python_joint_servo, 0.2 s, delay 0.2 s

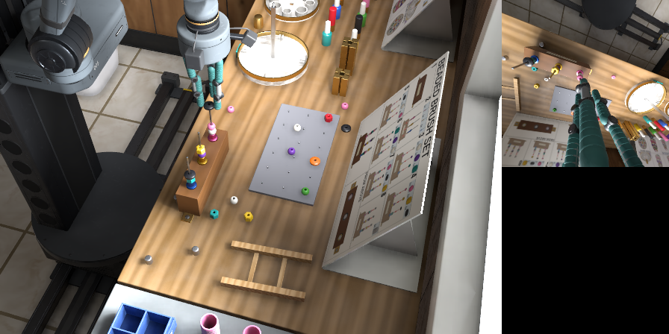R joints 50 -56 11 109 -20 71 104, 468 -92 183, 0 0 -100, -88 47 0, 27. Torso joints 671. Base. Camera 838 -956 1122, -19 59 -78, 96 29 -2
arm.servo_j([0.880, -0.977, 0.193, 1.897, -0.344, 1.237, 1.818])
arm.gripper.move(0.027)
torso.move(0.671)
base.move(0.000, 0.000, 0.000)

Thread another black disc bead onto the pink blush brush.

arm.servo_j([0.859, -0.961, 0.223, 1.870, -0.371, 1.273, 1.818])
arm.gripper.move(0.024)
